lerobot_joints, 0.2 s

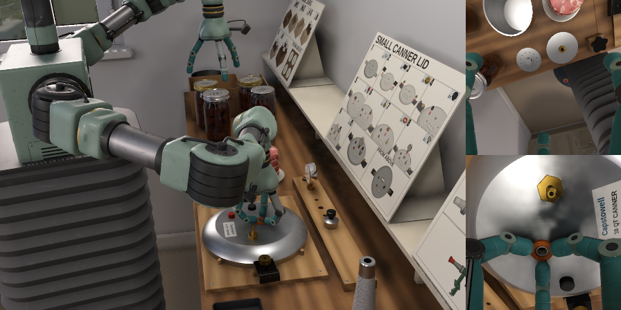R joints 79 52 -90 116 -134 103 93, 439 -251 40, 3 -1 -100, -50 86 -2, 23, tips 0 -21 133, 16 8 133, -17 9 132. L joints 114 36 -91 102 -110 122 -64, 459 161 299, 0 0 -100, 0 -100 0, 142, tips 0 82 147, 71 -41 147, -71 -41 147. Torso joints 404. Base. Camera 129 -1177 673, 24 87 -43, 96 -29 -5
{"right_j1.pos": 78.5, "right_j2.pos": 51.9, "right_j3.pos": -89.8, "right_j4.pos": 116.4, "right_j5.pos": -134.2, "right_j6.pos": 102.8, "right_j7.pos": 92.8, "right_grip.pos": 16, "right_thumb_x.pos": 0.0, "right_thumb_y.pos": -21.3, "right_thumb_z.pos": 133.3, "right_index_x.pos": 15.6, "right_index_y.pos": 8.0, "right_index_z.pos": 132.8, "right_middle_x.pos": -16.9, "right_middle_y.pos": 8.9, "right_middle_z.pos": 132.5, "left_j1.pos": 114.2, "left_j2.pos": 35.6, "left_j3.pos": -90.8, "left_j4.pos": 102.4, "left_j5.pos": -110.1, "left_j6.pos": 122.2, "left_j7.pos": -63.8, "left_grip.pos": 100, "left_thumb_x.pos": 0.0, "left_thumb_y.pos": 82.0, "left_thumb_z.pos": 146.6, "left_index_x.pos": 71.1, "left_index_y.pos": -41.0, "left_index_z.pos": 146.5, "left_middle_x.pos": -71.1, "left_middle_y.pos": -41.0, "left_middle_z.pos": 146.5, "t1.pos": 403.6, "forward.pos": 0.0, "left.pos": 0.0, "turn_left.pos": 0.0}

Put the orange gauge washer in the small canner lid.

{"right_j1.pos": 80.9, "right_j2.pos": 51.8, "right_j3.pos": -90.0, "right_j4.pos": 117.0, "right_j5.pos": -133.2, "right_j6.pos": 103.9, "right_j7.pos": 89.4, "right_grip.pos": 26, "right_thumb_x.pos": 0.0, "right_thumb_y.pos": -29.3, "right_thumb_z.pos": 133.3, "right_index_x.pos": 24.7, "right_index_y.pos": 14.0, "right_index_z.pos": 132.8, "right_middle_x.pos": -24.9, "right_middle_y.pos": 13.9, "right_middle_z.pos": 132.5, "left_j1.pos": 114.2, "left_j2.pos": 35.6, "left_j3.pos": -90.8, "left_j4.pos": 102.4, "left_j5.pos": -110.1, "left_j6.pos": 122.2, "left_j7.pos": -63.8, "left_grip.pos": 100, "left_thumb_x.pos": 0.0, "left_thumb_y.pos": 82.0, "left_thumb_z.pos": 146.6, "left_index_x.pos": 71.1, "left_index_y.pos": -41.0, "left_index_z.pos": 146.5, "left_middle_x.pos": -71.1, "left_middle_y.pos": -41.0, "left_middle_z.pos": 146.5, "t1.pos": 403.6, "forward.pos": 0.0, "left.pos": -0.2, "turn_left.pos": 0.0}
